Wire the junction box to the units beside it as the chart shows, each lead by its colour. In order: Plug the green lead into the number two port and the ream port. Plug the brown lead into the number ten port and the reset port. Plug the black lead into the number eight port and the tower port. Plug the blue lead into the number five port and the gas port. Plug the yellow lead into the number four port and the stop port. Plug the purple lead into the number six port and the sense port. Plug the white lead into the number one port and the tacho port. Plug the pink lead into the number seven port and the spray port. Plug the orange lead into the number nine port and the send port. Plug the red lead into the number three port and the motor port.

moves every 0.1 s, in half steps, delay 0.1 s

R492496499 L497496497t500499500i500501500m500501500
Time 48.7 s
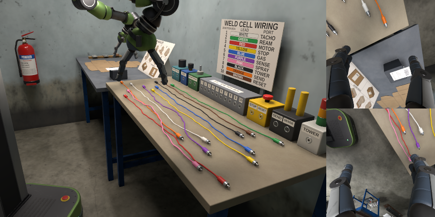C521 R484546441500600500599500488126t500425646i512574647m488574647e420459441 L439565658500600500401500512126t500575645i512426647m488426647e396483598

R490502494 L499500493t500491500i500509500m500509500
R486510488501500498500 L500504485501500498500t500488500i500512500m500512500
R476528473 L504512469t500489500i500511500m500511500
R465548458502500496500 L507522451502500496500t500489500i500511500m500511500
R452566443500500496500 L510532428502500496500t500489500i500511500m500511500
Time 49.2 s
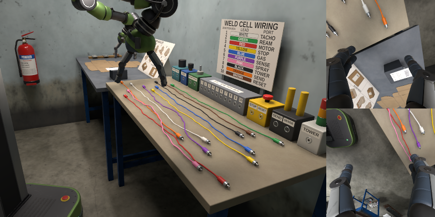C521 R483548440500600500599500488126t500425646i512574647m488574647e419462440 L439566656500600500401500512109t500564646i512438647m488438647e396484597

R439580434500500494500 L509542411500498494500t500489500i500511500m500511500
R427584431500500494500 L506544396500498494500t500489500i500511500m500511500
R417584429500500494500 L501546392501498492500t500489500i500511500m500511500
R409580432500500494500 L498544389501500492500t500489500i500511500m500511500
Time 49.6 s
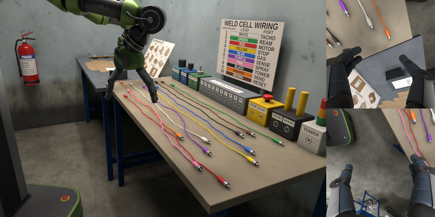C521 R475560430503600501599497488126t500425646i512574647m488574647e409475436 L441572644503600501401503511082t500550646i512451647m488451647e392491588

R403576436500500494500 L492542389500500494500t500489500i500511500m500511500
R396570442500500494500 L485540388499500493500t500489500i500512500m500512500
R390566446499500493500 L479536388499498493500t500488500i500512500m500512500
R385560453 L473534387t500488500i500512500m500512500
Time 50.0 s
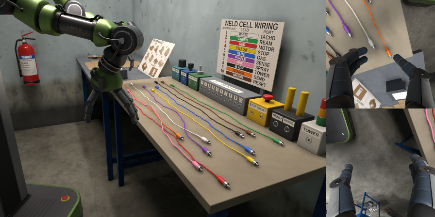C521 R460572420506600501599494488126t500425646i512574647m488574647e393489433 L441579626507600501401506511055t500537646i512464647m488464647e385499577

R380556455498500495500 L468530388499500493500t500487500i500513500m500513500
R377548462 L462526387t500495499i500504499m500504499
R372542469500500496500 L455522389498500495500t500484494i500512496m500512496
R368534474 L447518392498498495500t500495499i500503499m500503499
